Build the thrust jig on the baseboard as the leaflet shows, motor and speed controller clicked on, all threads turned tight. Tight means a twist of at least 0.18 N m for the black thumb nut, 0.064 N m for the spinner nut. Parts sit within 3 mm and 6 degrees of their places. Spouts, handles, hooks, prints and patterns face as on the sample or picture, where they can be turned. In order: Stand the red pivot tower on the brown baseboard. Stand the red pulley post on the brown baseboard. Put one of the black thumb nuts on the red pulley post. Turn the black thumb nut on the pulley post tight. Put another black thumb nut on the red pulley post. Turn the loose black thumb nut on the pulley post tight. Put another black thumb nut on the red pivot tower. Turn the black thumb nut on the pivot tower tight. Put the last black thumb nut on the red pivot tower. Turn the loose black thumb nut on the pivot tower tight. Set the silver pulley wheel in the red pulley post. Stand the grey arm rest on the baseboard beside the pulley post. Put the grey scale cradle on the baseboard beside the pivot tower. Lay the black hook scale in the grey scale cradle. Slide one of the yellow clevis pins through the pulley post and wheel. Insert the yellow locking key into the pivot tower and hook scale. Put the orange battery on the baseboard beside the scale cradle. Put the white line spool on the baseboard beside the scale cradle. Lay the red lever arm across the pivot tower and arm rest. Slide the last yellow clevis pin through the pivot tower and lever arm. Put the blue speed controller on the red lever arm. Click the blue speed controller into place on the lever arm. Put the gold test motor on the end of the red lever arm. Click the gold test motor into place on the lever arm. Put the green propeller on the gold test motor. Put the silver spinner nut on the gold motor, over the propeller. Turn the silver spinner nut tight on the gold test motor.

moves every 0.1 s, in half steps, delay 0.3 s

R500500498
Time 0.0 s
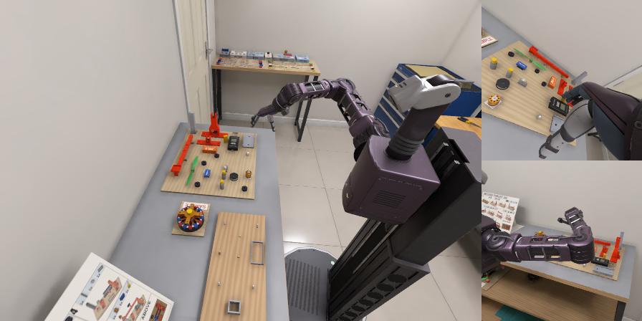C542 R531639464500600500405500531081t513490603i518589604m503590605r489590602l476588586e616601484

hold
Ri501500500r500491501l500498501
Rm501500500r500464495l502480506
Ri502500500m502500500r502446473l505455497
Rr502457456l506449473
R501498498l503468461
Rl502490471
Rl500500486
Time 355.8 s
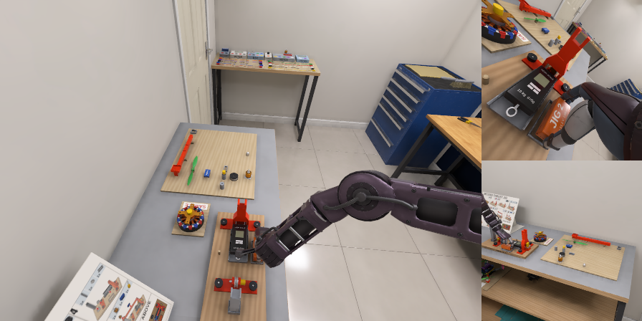C542 R522676340499600500506500600067t511499605i520580607m505579605r491536547l481535542e563579317

hold
hold
R499500496504500499500
R496504493508502498500t502519501
R496506493
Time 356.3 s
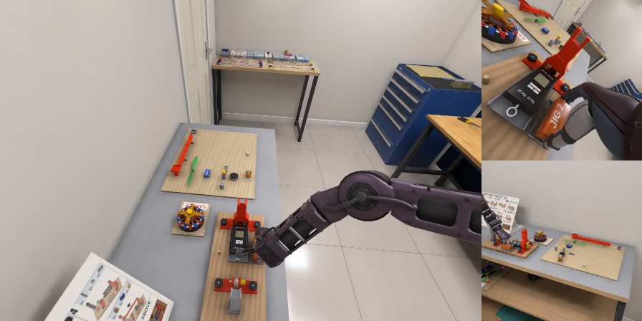C542 R522676340499600500506500600068t511499605i520580607m505579605r491536547l481535542e563579317

R499504496
R502504500
R502506501
R502506500
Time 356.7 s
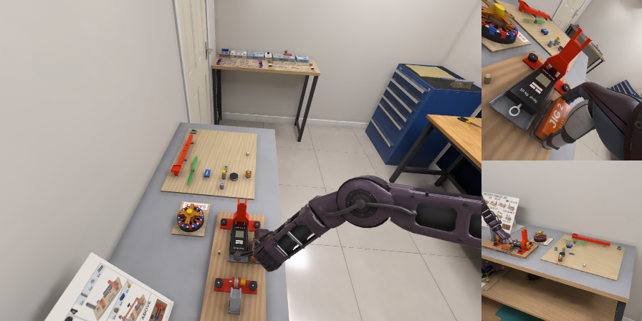C542 R522677340500600503507497600068t513499605i520580607m505578605r491536547l481535542e562581314

R501508498
R501510498
R501512498
R501510498
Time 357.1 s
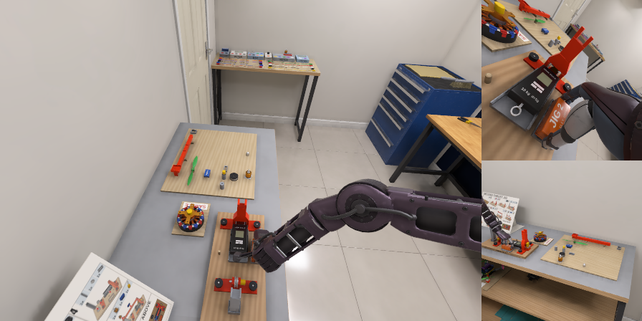C542 R521678340500600503507497600068t513499605i520580607m505578605r491536547l481535542e562582313

hold
hold
hold
hold
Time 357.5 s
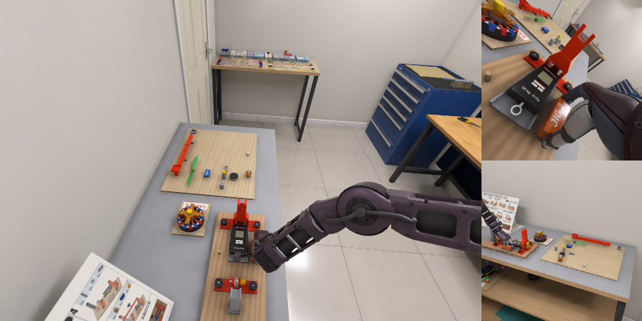C542 R522679340500600503507497600068t513499605i520581607m505578605r491536547l481535542e562583313

Rt500510501i500497501m500493500
Rt501500500i500499500m500499500
Rt500498500i500501500m500502500
Ri500501500
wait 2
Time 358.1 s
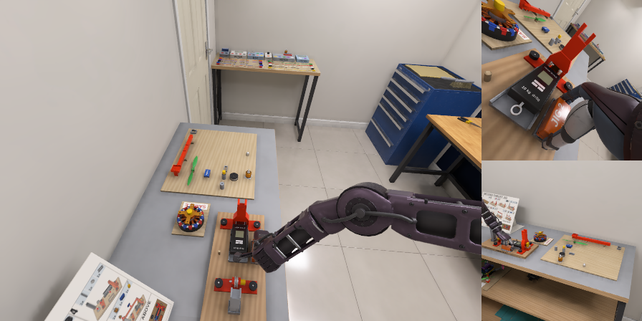C542 R522680340500600503507497600070t513498605i520581607m505579605r491536547l481535542e562584313

Rt500499500i500500499m501495500r501498509l501497508
Ri500500499
Ri500501499m501500500
Rt500510502i500503499m500499500r500500501l500500501
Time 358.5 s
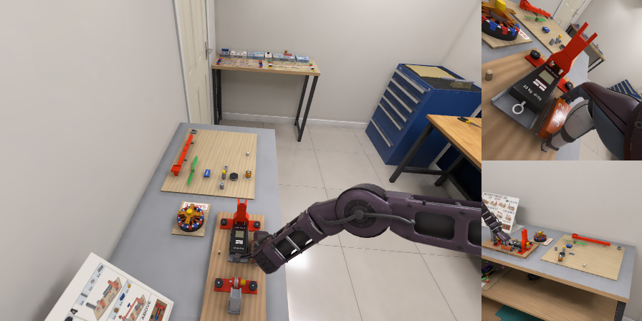C542 R521680340500600503507497600073t513496605i520583606m505581605r491536547l481535542e562584312

Rt501520502i501500500m500495500r500500498l500500498
Rt501525502i500496501m500490499
Rt501521501i500494501m500488499r500500497l501500498
Ri499492502l501501498
